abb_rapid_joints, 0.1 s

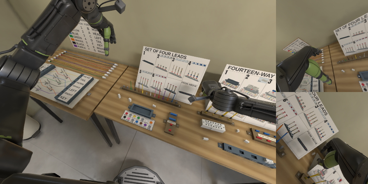R joints 88 64 -110 118 15 -64 78, 533 -314 960, 32 -28 -91, 94 2 33, 12, tips 15 28 124, 15 66 126, 6 44 74, -10 40 66, -21 39 59. L joints 87 35 -56 90 58 -98 43, 580 187 1180, 0 0 -100, -100 0 0, 96, tips 15 12 123, 21 -106 124, 4 -106 125, -13 -107 122, -28 -104 102. Torso joints 460. Base. Head 6 49. Camera 101 8 1427, 65 7 -75, 10 -99 0
T_ROB_R: MoveAbsJ [87.7,63.6,-109.7,117.7,15.3,-63.9,78.5], vmax, fine, tool0;
T_ROB_R: g_MoveTo 12.1;
T_ROB_R: Set_thumb [15.1,27.6,124.3];
T_ROB_R: Set_index [15.3,65.8,125.6];
T_ROB_R: Set_middle [6.5,43.6,74.0];
T_ROB_R: Set_ring [-10.0,40.1,66.2];
T_ROB_R: Set_little [-21.4,38.6,59.4];
T_ROB_L: MoveAbsJ [87.5,35.0,-55.6,89.8,58.2,-97.6,42.8], vmax, fine, tool0;
T_ROB_L: g_MoveTo 96.0;
T_ROB_L: Set_thumb [15.1,12.0,123.1];
T_ROB_L: Set_index [21.1,-105.6,124.2];
T_ROB_L: Set_middle [4.0,-106.2,125.3];
T_ROB_L: Set_ring [-12.5,-106.9,121.5];
T_ROB_L: Set_little [-28.1,-104.4,102.2];
Set_torso [460.4];
Set_base [0.0,0.0,0.0];
Set_head [6.0,48.7];

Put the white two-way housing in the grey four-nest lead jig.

T_ROB_R: MoveAbsJ [85.8,61.5,-110.5,110.1,8.9,-60.3,83.5], vmax, fine, tool0;
T_ROB_R: Set_thumb [15.3,27.4,124.3];
T_ROB_R: Set_index [15.1,65.7,125.6];
T_ROB_R: Set_middle [6.1,43.4,73.7];
T_ROB_R: Set_ring [-10.0,40.3,66.0];
T_ROB_R: Set_little [-21.0,38.6,58.9];
T_ROB_L: MoveAbsJ [87.4,35.1,-55.6,89.9,58.2,-97.6,42.9], vmax, fine, tool0;
Set_torso [461.4];
Set_base [0.0,0.1,0.0];
